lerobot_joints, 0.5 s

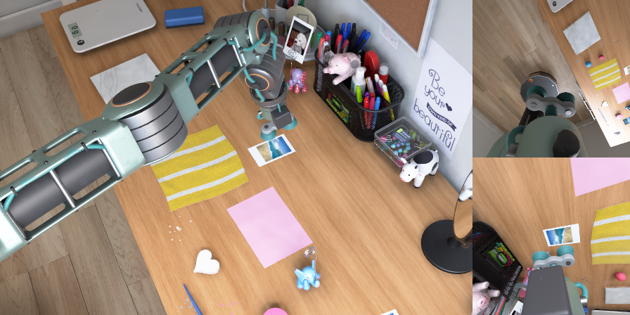R joints 94 37 61 34 70 -17 47, 654 -544 813, 12 -11 -99, -69 70 -16, 40. L joints 144 -15 39 67 42 -72 -1, 556 -31 1124, 0 0 -100, 0 -100 0, 40. Torso joints 605. Camera -65 -769 1707, 55 25 -79, 33 -94 -7
{"right_j1.pos": 94.1, "right_j2.pos": 36.7, "right_j3.pos": 61.3, "right_j4.pos": 34.5, "right_j5.pos": 70.3, "right_j6.pos": -16.6, "right_j7.pos": 47.2, "right_grip.pos": 100, "left_j1.pos": 144.3, "left_j2.pos": -14.9, "left_j3.pos": 38.8, "left_j4.pos": 66.7, "left_j5.pos": 41.8, "left_j6.pos": -72.3, "left_j7.pos": -0.7, "left_grip.pos": 100, "t1.pos": 605.2}

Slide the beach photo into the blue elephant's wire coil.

{"right_j1.pos": 89.8, "right_j2.pos": 35.8, "right_j3.pos": 61.2, "right_j4.pos": 32.1, "right_j5.pos": 66.1, "right_j6.pos": -17.7, "right_j7.pos": 47.8, "right_grip.pos": 0, "left_j1.pos": 144.3, "left_j2.pos": -14.8, "left_j3.pos": 38.8, "left_j4.pos": 66.7, "left_j5.pos": 41.8, "left_j6.pos": -72.3, "left_j7.pos": -0.8, "left_grip.pos": 100, "t1.pos": 605.2}
